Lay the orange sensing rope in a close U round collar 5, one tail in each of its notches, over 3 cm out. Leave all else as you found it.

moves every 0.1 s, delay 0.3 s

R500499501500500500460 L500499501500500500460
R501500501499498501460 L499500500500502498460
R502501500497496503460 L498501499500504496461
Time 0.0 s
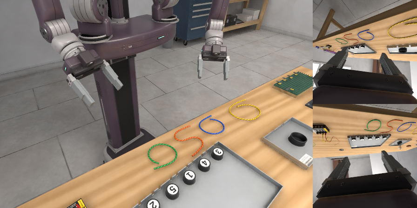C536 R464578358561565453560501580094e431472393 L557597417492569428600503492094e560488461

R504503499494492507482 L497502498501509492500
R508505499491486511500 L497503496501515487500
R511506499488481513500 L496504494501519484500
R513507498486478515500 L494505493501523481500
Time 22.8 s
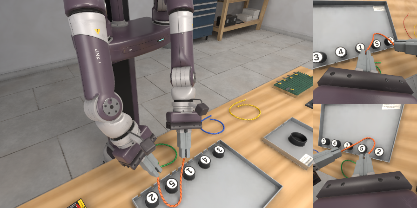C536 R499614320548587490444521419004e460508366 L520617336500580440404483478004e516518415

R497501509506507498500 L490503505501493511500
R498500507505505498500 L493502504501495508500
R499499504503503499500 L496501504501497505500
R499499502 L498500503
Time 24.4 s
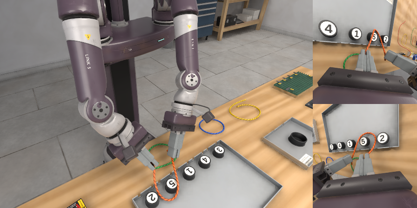C536 R497616327553585495430541442004e458508365 L513620339479582447426452454004e520520414

R501499502 L501499502
R500499502500500500500
hold
hold
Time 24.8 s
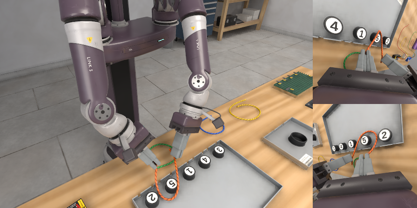C536 R499617328555584497428546448004e458509365 L515621339470584455437447443004e524523414

R502498500499500502500 L502499501498501502500
R504499499497500505500 L504499500496501504500
R507500498495499509500 L506500498493502507500
R509500497494499512500 L509500496490503509500
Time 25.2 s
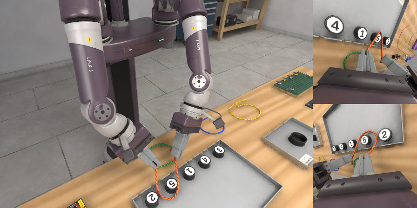C536 R499617328555584497428545448004e458509365 L515621339470584455437447443004e524523414

R510500498493499512500 L510501496488503509500
R508501498493500511500 L508501497489502508500
R504502500495500508500 L504503500492501506500
R501503503498500504500 L500504502495501503500
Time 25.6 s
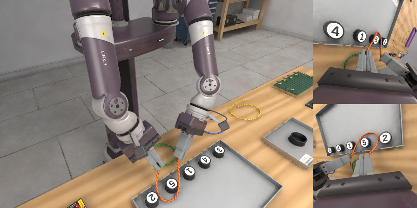C536 R501617327544589492423533445004e464507367 L517621338461576448440437451004e529527414

R499503503499500502500 L498504503498500501500
R498502503 L498502503
L499501503
R500499502
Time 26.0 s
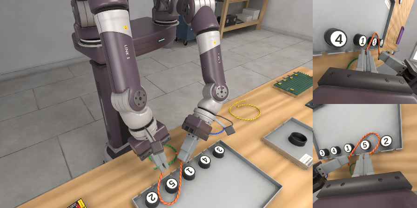C536 R504619326533593486420520443004e470505368 L519623337454566441445426461004e533533415

hold
hold
R498499503 L497499502
R496499505500500499500 L494499503
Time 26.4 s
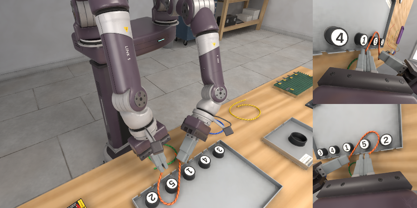C536 R503619327533593486420519443004e470506368 L519624338454566441445426461004e533533415

R492499508 L490499505
R489498510501500499500 L485499507501501499500
R489499511501500499500 L483499506
R490500509501500498500 L484499504501500498500
R491500506502500498500 L485498503502500498500
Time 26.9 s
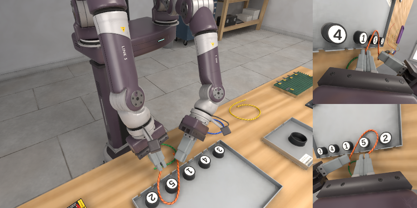C536 R502619328533593486420520443004e468506369 L516624338454566440445426461004e532532415

R491499504502500498500 L486498503502500498500
R492499503502500498500 L487498501502500497500
R493499503502500497500 L487498502
R494499503 L490498502501500498500
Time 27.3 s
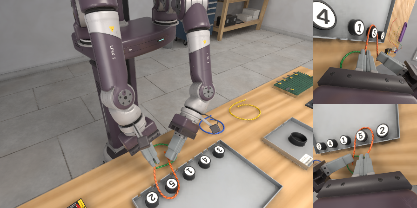C536 R497620332536593488421523443004e465505371 L509624340455568442443428459004e527529414

R496499502 L494498501
R499499501500500500500
R500499501
hold
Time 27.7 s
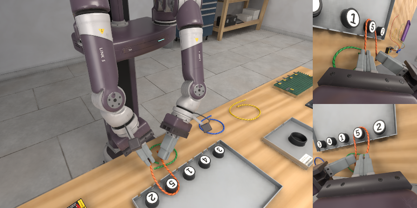C536 R494620332539592490422527444004e461506370 L504623340458571444441431457004e523527413

hold
R500499502 L500498503
R500499503
R500499504 L501498504
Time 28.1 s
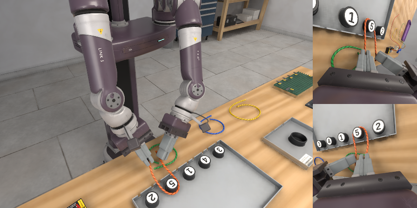C536 R493620332539592490422527444004e461506370 L503623340458571444441432457004e522527413

R500499505 L502499506
R500501506501500499500 L502500506501501499500
R500504506 L501501505
R498507505501500498500 L500503504502500498500
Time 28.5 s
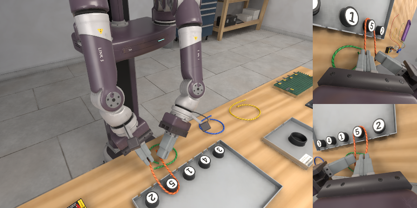C536 R493620333539592490422527444004e461506370 L504623340458571444441432458004e522526413

R497508505502500497500 L499505504502500497500
R497510504503500496500 L498505504502500497500
R497510503503500496500 L497505503503500496500
R498510502502500495500 L497505502504500496500
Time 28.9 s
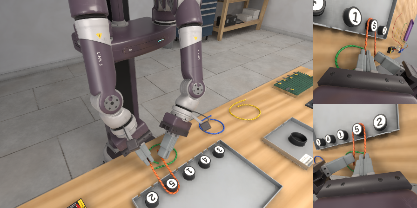C536 R493623335542590492423531445004e460509370 L504625342460574446438435456004e522526413

R497509502502500495500 L498504502503500496500
R498506502502501497500 L499502502502500496500
R499503501502501498500 L499500501
R499501502501500499500 L499499501501500499500
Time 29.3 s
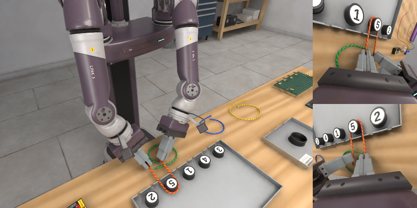C536 R492628335547588496425538446004e458513368 L503627342464578449435440453004e520527413

L500499502
R500499502
hold
hold
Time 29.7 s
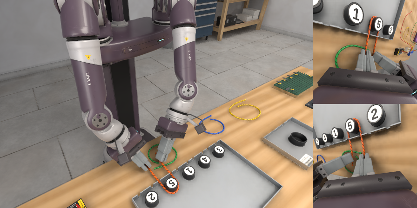C536 R492629335550587497426541447004e456517366 L503628341467580451433443452004e519527413

hold
hold
L500499503
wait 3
R496499498 L502499503
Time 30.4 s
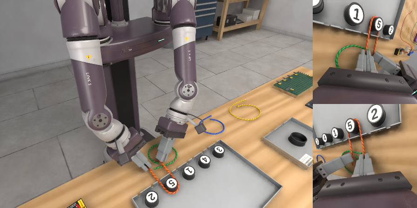C536 R492629335550587497426541447004e456517366 L503628342467580451433443452004e519527413

R493499494500500500512 L504499504500500500512
R494499496 L503498503
hold
hold
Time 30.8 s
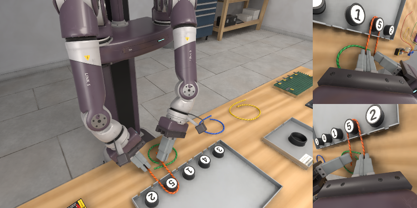C536 R490629334550587498426541447010e455517365 L504628342467580451433443452012e519527413

R500498501
R499496501 L501497503
R497493501 L502494505
R494488501 L504489507
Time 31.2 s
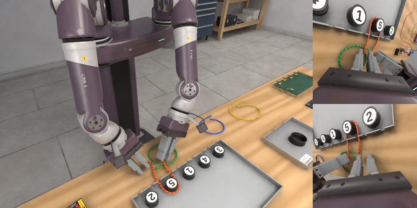C536 R489629334550587497426541447016e455517365 L504628342467580451433443452016e519526413

R492483502499499500524 L506485510499501500524
R490480501498498501500 L507481512499502497500
R489479499498497501500 L508480512498503495500
R490479497496495501500 L507480511497504492500
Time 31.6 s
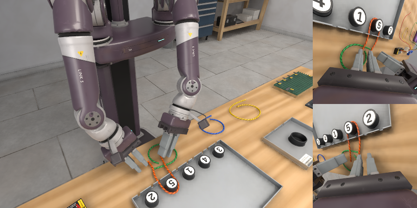C536 R487626333550587497426541447016e454514366 L506624344467580450433443452016e520523413

R490479496495493501500 L506481509496505489500
R490480496494491502500 L506481509496507487500
R491481496493491502500 L506481509496507486500
R493482496494492502500e496490508 L505483508496506487500e495488503
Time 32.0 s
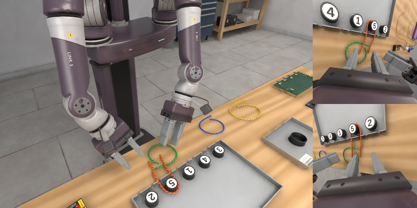C536 R483617332549587495428537440040e451507368 L509616348472581449426448458040e521513416

R494485496495493501500 L504486507497506489500e495486505
R495489498497495501500 L503490505498504492500e496490504
R497493499498497501500 L502494504499502495500e498495502
L501497503e499498501
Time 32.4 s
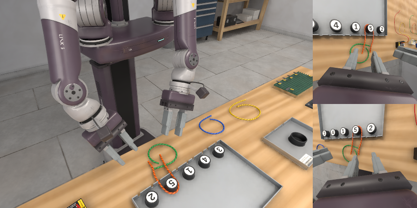C536 R479609330547588493436529429040e449500371 L512609351483582445413461469040e518503419

Le500500500
hold
hold
hold
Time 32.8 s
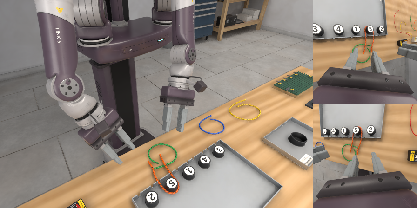C536 R478607329546588493438526426040e448498372 L512606352486582445410466472040e517500420

hold
hold
hold
hold
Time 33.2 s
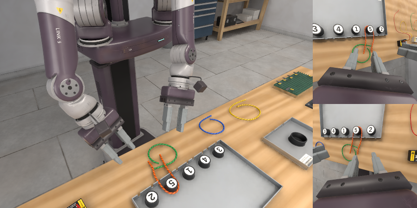C536 R478607329546588493438526426040e448499372 L512606352486582445410466472040e517500420

hold
hold
hold
hold
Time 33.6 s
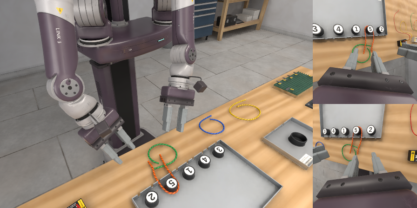C536 R478607329546588493438526426040e448499372 L512606352486582445410466472040e517500420

done
